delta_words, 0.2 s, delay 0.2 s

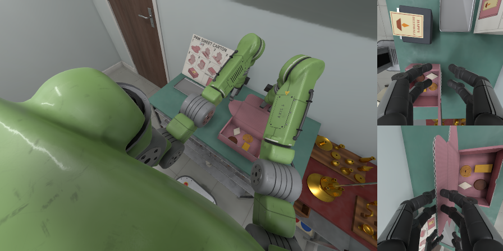R 372 464 376, 25 92 30, -58 39 -71, 0, tips 19 -9 146, 18 7 146, -18 7 146, -18 -9 147. L 234 517 488, 2 100 3, 63 -3 77, 31, tips 18 24 146, 18 -24 146, -18 -24 146, -18 24 146. Base. Camera 1550, 0 87 49, 100 0 0

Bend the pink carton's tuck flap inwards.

R right 0 tipaway 0 close 1t500517491i500475487m500476486r500526485 L right 0 close 1i500500500m500500500r500500500 B500500500
